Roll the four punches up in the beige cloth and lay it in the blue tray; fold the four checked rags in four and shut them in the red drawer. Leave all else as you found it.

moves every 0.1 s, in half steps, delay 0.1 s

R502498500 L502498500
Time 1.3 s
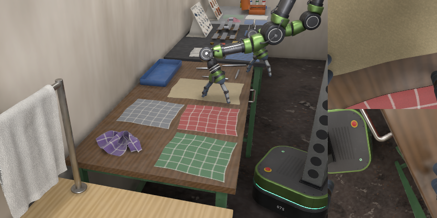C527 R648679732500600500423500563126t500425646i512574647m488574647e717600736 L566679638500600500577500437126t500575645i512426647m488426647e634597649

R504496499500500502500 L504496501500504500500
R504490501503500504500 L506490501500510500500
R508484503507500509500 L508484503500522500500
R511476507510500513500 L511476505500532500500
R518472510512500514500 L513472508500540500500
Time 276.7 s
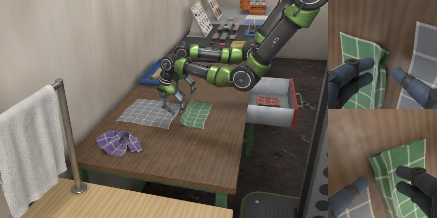C527 R527670636537592487581462456036t500473645i512526647m488526647e607613624 L511669583537592490410539522022t500520646i512481647m488481647e579612538

R530470489518538520500 L507456441503486524500
R532474488518538520500 L508458437501484525500
R534476488518538518500 L510462436501484525500
R534482488518540518500 L511466440501486523500
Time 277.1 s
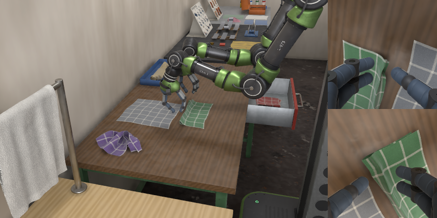C527 R531665635523597491572477435036t500473645i512526647m488526647e618618621 L511662573524597494404524515022t500520646i512481647m488481647e590618530

R534488488515540516500 L512472444503486522500
R532494488512542513500 L512476448501488518500
R532496488507544510500 L515480452502488514500
R531498486505544509500 L515482454501490510500
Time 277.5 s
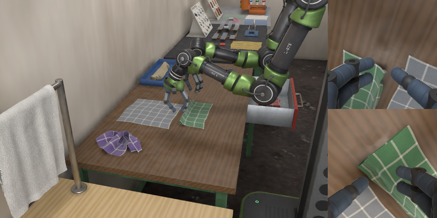C527 R535663633514599495560487421036t500473645i512526647m488526647e624620619 L512658566514599496401514509022t500520646i512481647m488481647e596620525

R533498486502546508500 L516482456501490510500
R535500483502546506500 L516484457501490510500
R537500483502546506500 L518484457501490510500
R536502481502546506500 L521486458502492508500
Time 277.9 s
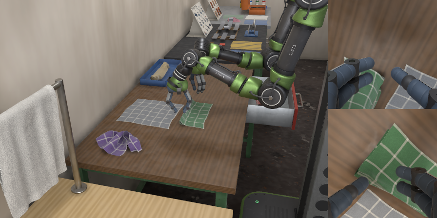C527 R540663631508600494540491409036t500473645i512526647m488526647e628621618 L514656559508600498400508503022t500520646i512481647m488481647e601622522

R537502478502546508500 L523488458502492508500
R539504478500546506500 L523490460502492508500
R537504478500546506500 L523492460500490508500
R533504479500540506500 L523494466500492508500
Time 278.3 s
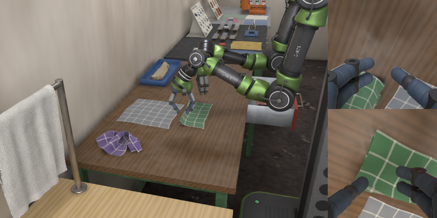C527 R545664628503600493517493402036t500473645i512526647m488526647e632622618 L517654553504600499400504499022t500520646i512481647m488481647e607623518

R528504483501532504500 L519496473500494506500
R518502490501520504500 L514498483501496504500
R511500495
hold
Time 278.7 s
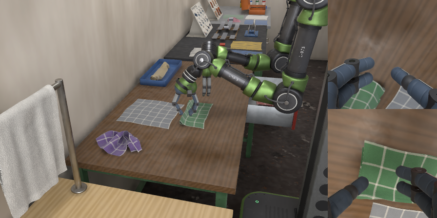C527 R549664625498600494499494400036t500473645i512526647m488526647e635623617 L520653548500600500400500495022t500520646i512481647m488481647e612624516

hold
L502498499
hold
R501500496500502500500
R491504484500504500500
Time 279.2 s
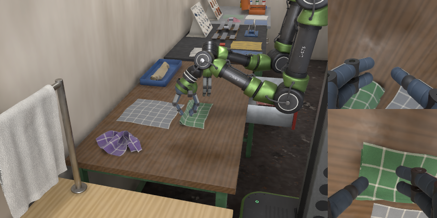C527 R550664625498600494497494400036t500473645i512526647m488526647e635623617 L520653548500600500400500495022t500520646i512481647m488481647e613624515

R479510467501508498500
R462520445503512497500
R451526427505518496500
R446532418506522498500
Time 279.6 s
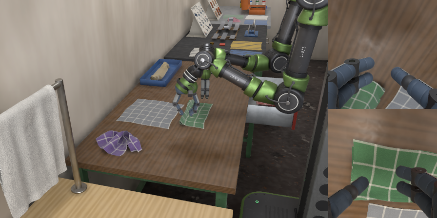C527 R546666620499600495493495400036t500473645i512526647m488526647e632622616 L520653548500600500400500495022t500520646i512481647m488481647e613624515

R447532420506524498500
R456532430506524498500
R464532442506522498500
R475532459504520499500
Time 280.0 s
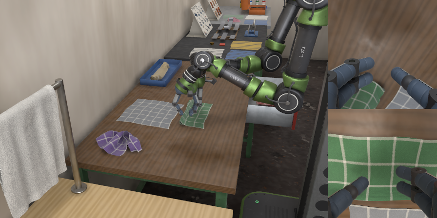C527 R538672608500600498480498402036t500473645i512526647m488526647e621619612 L520653548500600500400500495022t500520646i512481647m488481647e613624515

R486532475504518499500
R492532488
R498532494
R499530498
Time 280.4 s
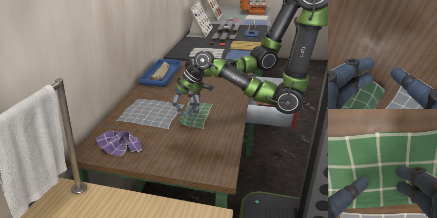C527 R535677604500600500472501404036t500473645i512526647m488526647e614616609 L520653548500600500400500495022t500520646i512481647m488481647e613624515

R502530499
R502524499
R502520501
hold
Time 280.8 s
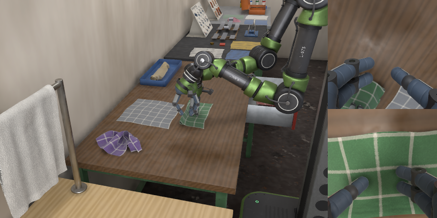C527 R535681604501600500471501404036t500473645i512526647m488526647e613616609 L520653548500600500400500495022t500520646i512481647m488481647e613624515

R502506501
hold
hold
Rt500505500i500496500m500496500
hold
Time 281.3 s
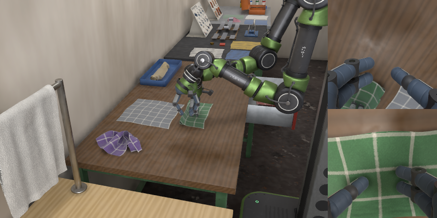C527 R535682604500600500471500404036t500473645i512526646m488526646e613616609 L520653548500600500400500495022t500520646i512481647m488481647e613624515

Ri500496500m500496500
Rt500505500i500496500m500496500
Rt500505500i500496500m500496500
Ri500496500m500496500
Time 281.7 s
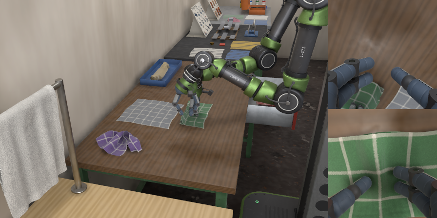C527 R535682604500600500471500404028t500477645i512522646m488522646e613616609 L520653548500600500400500495022t500520646i512481647m488481647e613624515

Rt500505500i500496500m500496500
Rt500504500i500496500m500496500
Rt500504500i500496500m500496500
Rt500504500i500496500m500496500
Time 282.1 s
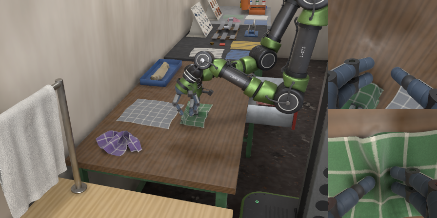C527 R535682604500600500471500404019t500482645i512518646m488518646e613616609 L520653548500600500400500495022t500520646i512481647m488481647e613624515

Rt500504500i500496500m500496500
Rt500504500i500496500m500496500
Rt500504500i500496500m500496500
Rt500504500i500496500m500496500
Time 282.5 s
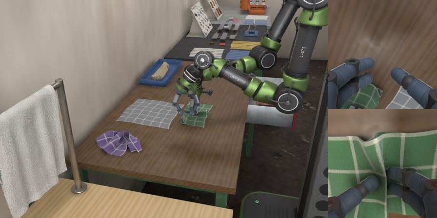C527 R535682604500600500471500404010t500487645i512514646m488514646e613616609 L520653548500600500400500495022t500520646i512481647m488481647e613624515

Rt500504500i500496500m500496500
Rt500504500i500496500m500496500
Rt500505500i500495500m500496500
Rt500499500i500495500m500496500
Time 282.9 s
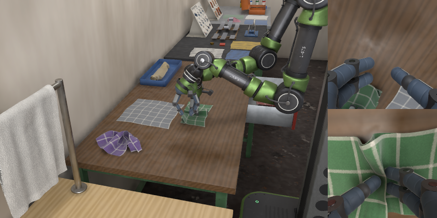C527 R535682604500600500471500404004t500490646i512511647m488510646e613616609 L520653548500600500400500495022t500520646i512481647m488481647e613624515

Rt500499500i500494500m500495500
Ri500493500m500494500
Ri500498500m500494500
Ri500499499m500494499
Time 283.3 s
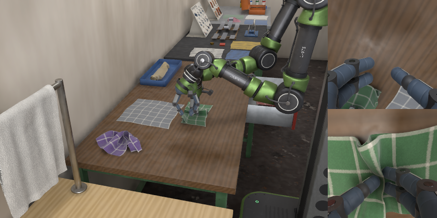C527 R535682603500600500471500404002t500488646i512508648m488506648e613616608 L520653547500600500400500495022t500520646i512481647m488481647e613624515

Rt500504498i500496498m500497498
Rt500507497i500493497m500495497
Rt500511495i500490496m500493496
Rt500511495i500490496m500491496
R504498501500498500500t500511496
R504492501498496501500
